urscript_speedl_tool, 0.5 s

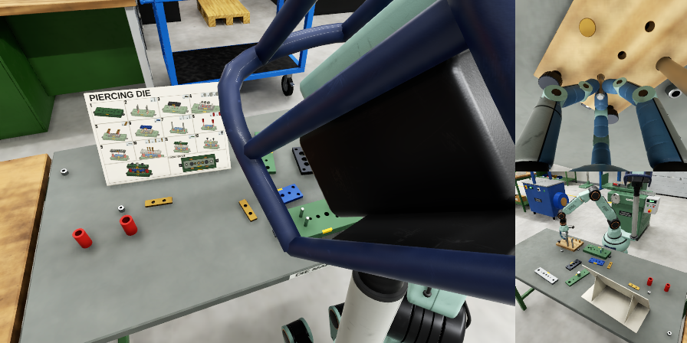R 545 696 649, 1 100 1, -50 -1 87, 5, tips 0 -11 146, 9 5 146, -9 5 146. Base. Camera 759, 2 73 69, 100 -3 0

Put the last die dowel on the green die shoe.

speedl(in_tool([0.037, 0.004, -0.090, 0.00, 0.00, 0.02]), a=5)
rq_move(255)
set_thumb([0.000, 0.000, 0.000])
set_index([0.000, 0.000, 0.000])
set_middle([0.000, 0.000, 0.000])
set_base([0.000, 0.000, 0.000])
